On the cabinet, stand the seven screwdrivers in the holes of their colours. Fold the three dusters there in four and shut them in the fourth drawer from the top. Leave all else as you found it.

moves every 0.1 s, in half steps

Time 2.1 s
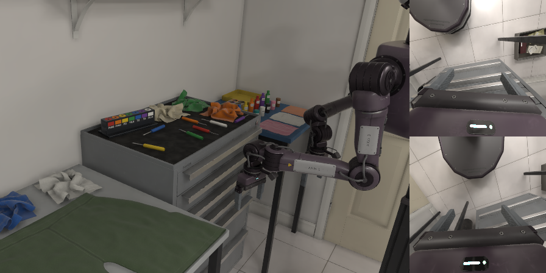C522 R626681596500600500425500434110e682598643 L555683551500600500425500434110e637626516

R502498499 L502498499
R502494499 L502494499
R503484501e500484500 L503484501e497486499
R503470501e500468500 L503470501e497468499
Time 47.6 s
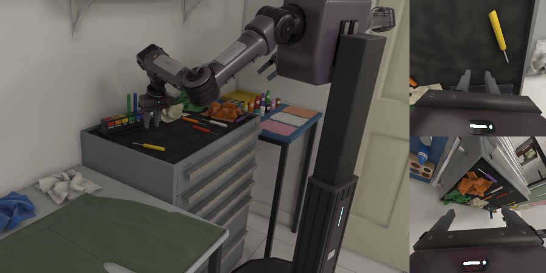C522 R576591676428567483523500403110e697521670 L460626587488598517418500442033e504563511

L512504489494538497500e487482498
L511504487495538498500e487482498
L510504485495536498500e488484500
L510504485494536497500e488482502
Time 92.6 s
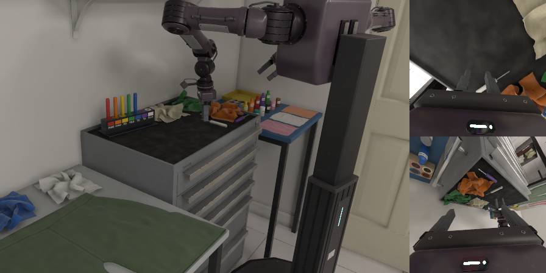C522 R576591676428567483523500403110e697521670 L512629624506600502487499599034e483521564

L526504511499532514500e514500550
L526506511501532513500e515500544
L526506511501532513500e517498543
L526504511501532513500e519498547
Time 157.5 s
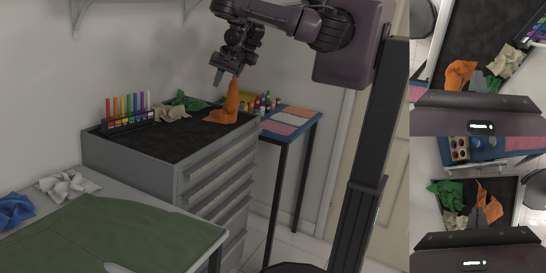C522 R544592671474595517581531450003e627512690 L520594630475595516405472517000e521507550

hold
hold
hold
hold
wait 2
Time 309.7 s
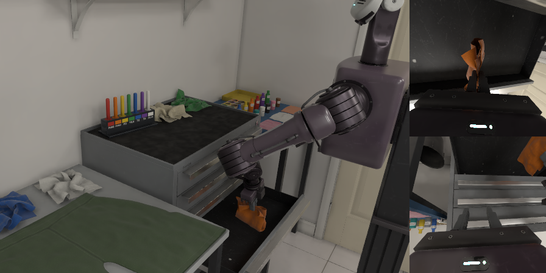C522 R594656626430565531460500408040e717594589 L564703573517595525553470579004e531607490

hold
hold
R500498496
L498500496
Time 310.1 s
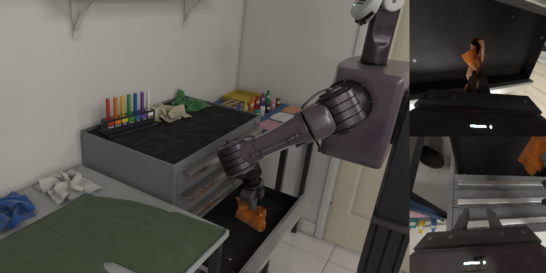C522 R594656626430565531460500408040e717594589 L564703573517595525553470579004e531607490

R500498496
hold
L501498497
hold
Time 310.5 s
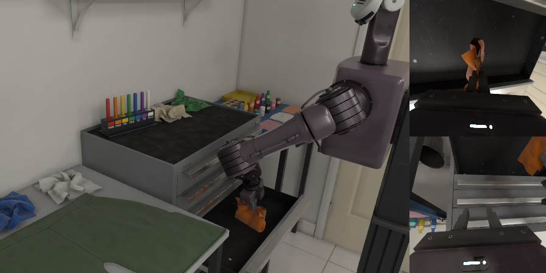C522 R594656625430565531460500408040e717594589 L564703573517595525553470579004e531607490

hold
hold
hold
hold
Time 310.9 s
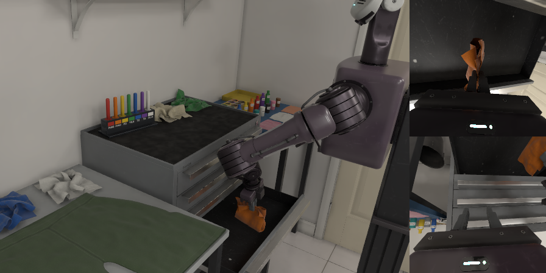C522 R594656625430565531460500408040e717594589 L564703573517595525553470579004e531607489

hold
L501504497
L501512497
L503520496
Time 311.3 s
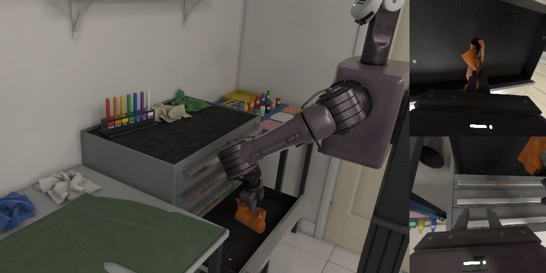C522 R594656625430565531460500408040e717594589 L564705573517595525553470579004e532607490

L503524496
L503530496
L501532497
L499532494503500501500
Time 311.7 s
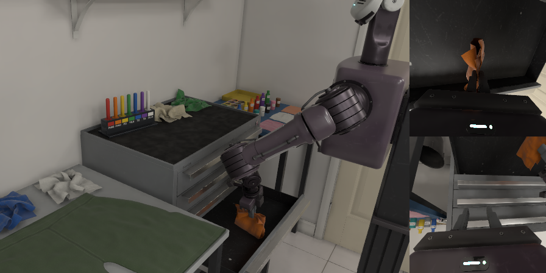C522 R594656625430565531460500408040e717594589 L564712573517595525553469579004e534610491

L496530489
L489522481504500498500
L485512474505500497500
L484508470505500497500
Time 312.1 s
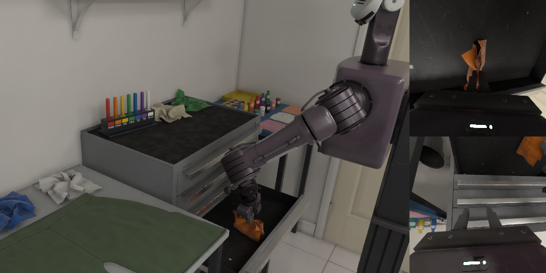C522 R594656625430565531460500408040e717594589 L562716568518594528552466578004e534611487

L482508471505500497500
L482510471505500497500
L483510473505500497500
L485514474505500497500
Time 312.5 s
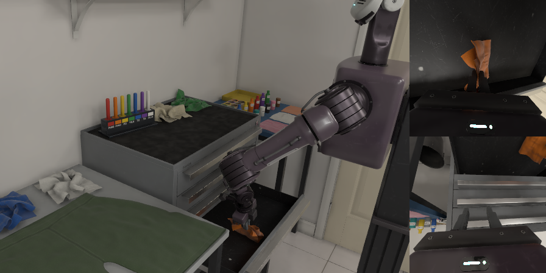C522 R594656625430565531460500408040e717594589 L558719562521592532551462577004e533611480

L485516474505500497500
L485518474505500497500
L486518478505502497500
L492522490509500495500
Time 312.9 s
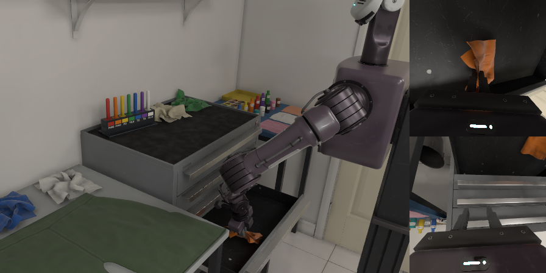C522 R594656625430565531460500408040e717594589 L555723558523591536551458575004e533611476

L505526504511500491500
L512526514513500491500
L512524518514500492500
L515518519514500492500
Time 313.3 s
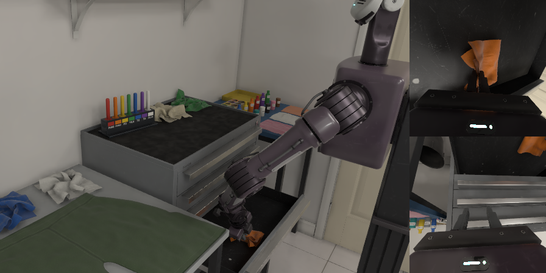C522 R594656625430565531460500408040e717594589 L557729561529585544547447570004e537616477

L511512517512500493500
L509508513509500495500
L507506508505500497500
L506502503
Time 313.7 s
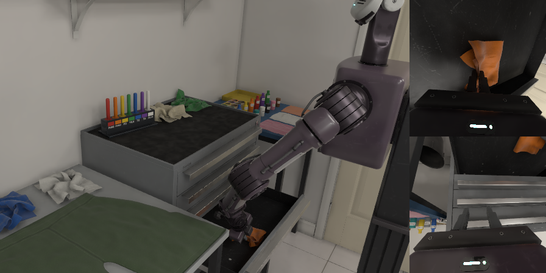C522 R594656625430565531460500408040e717594589 L559731564532581549545442567004e539618479

L502500499502500499500
hold
hold
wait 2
L499496498498500501522
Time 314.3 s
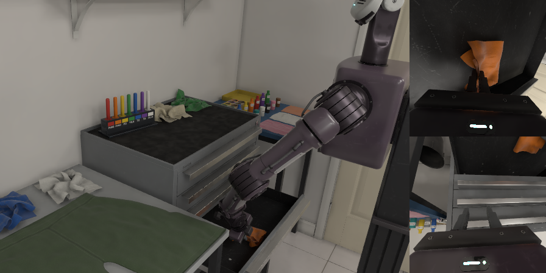C522 R594656625430565531460500408040e717594589 L559731564532581549545441567004e540618479

L497492495496500502500
L494492489495500503500
L491492484493500504500
L489492481492500507500
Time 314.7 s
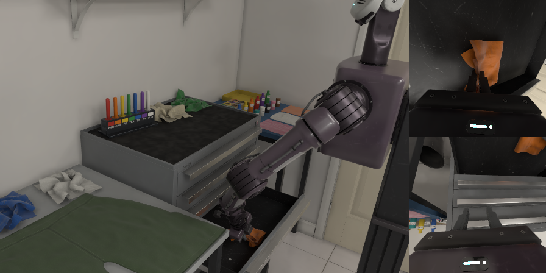C522 R594656625430565531460500408040e717594589 L558730563531583546546444569006e538617478

L486492478490500508515
L487492477489500506500
L487490477489500506500
L488486479492500507500
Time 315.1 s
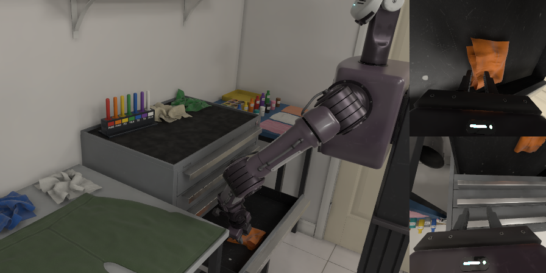C522 R594656625430565531460500408040e717594589 L555728557526588539549453574027e535614476

L492482486494500506500
L497480490493500504500
L498478496495500503500
L498476496496500502500
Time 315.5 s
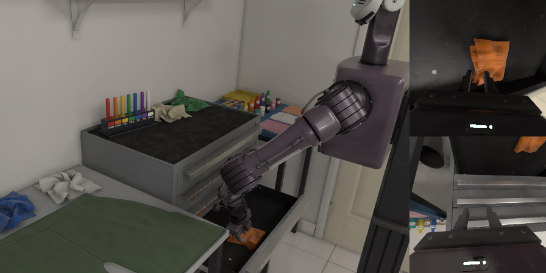C522 R594656625430565531460500408040e717594589 L553724555523591535550458576027e533611474

L498476496496500502500
L500476496495500503500
L501476497495500503503
L498476496496500502500
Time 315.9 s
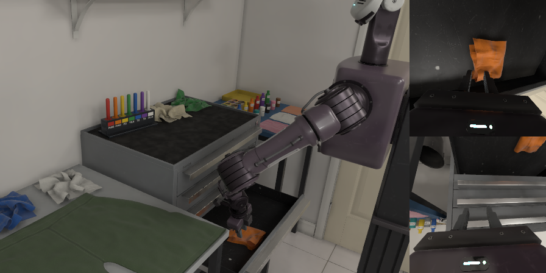C522 R594656625430565531460500408040e717594589 L553719555521593531551462577027e531609473

L498476496496500502500
L500478496496500502500
L499482498e491488505
L499488498498500501500
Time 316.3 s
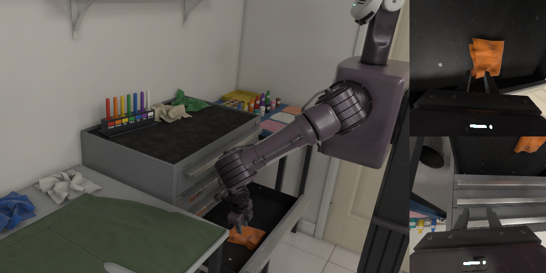C522 R594656625430565531460500408040e717594589 L553715554520594529551465578030e529606473

L502490499
hold
L501498497
hold
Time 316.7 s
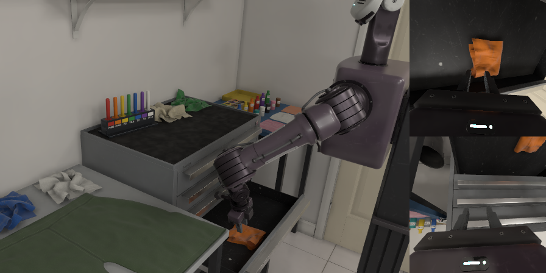C522 R594656625430565531460500408040e717594589 L553713555519594529552465578030e528606473

hold
R497490495e497506499 L501486497501494502500
R492480493498498496500e494512501 L500470496501488502500
R486472492499496494500e488520507 L496454493500482500500
